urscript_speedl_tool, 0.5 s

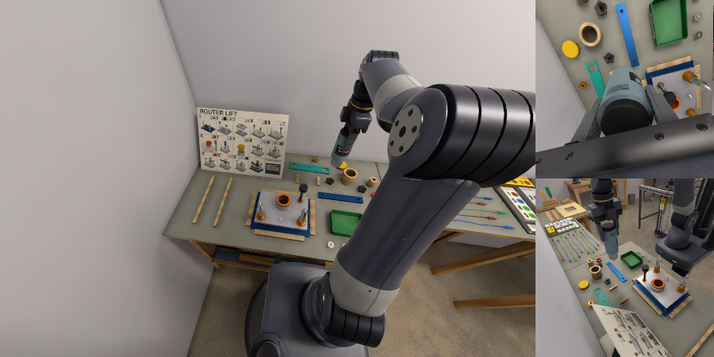R 269 401 479, 0 100 0, -15 0 -99, 58. Base. Head 9 52. Camera 707, 0 79 61, 100 0 0

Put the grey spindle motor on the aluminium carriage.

speedl(in_tool([-0.199, 0.132, -0.031, 0.00, 0.00, 0.00]), a=5)
rq_move(144)
set_base([0.000, 0.000, 0.000])
set_head([0.00, 0.00])
